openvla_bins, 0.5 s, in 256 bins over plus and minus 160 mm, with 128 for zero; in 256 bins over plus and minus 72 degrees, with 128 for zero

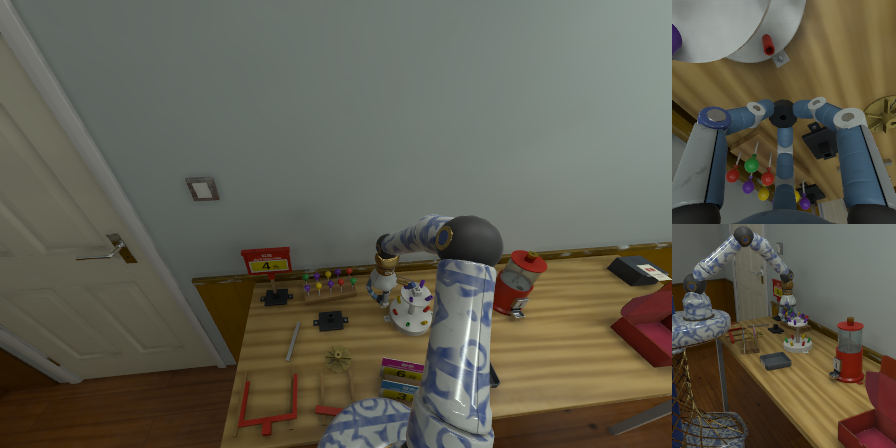R 161 266 863, 2 80 60, -82 36 -45, 22, tips 0 -19 146, 16 10 145, -15 10 145. Base. Camera 846, 0 -80 -59

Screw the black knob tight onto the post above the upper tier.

157 90 97 127 100 107 12 128 130 126 126 126 126 129 126 126 128 128 128
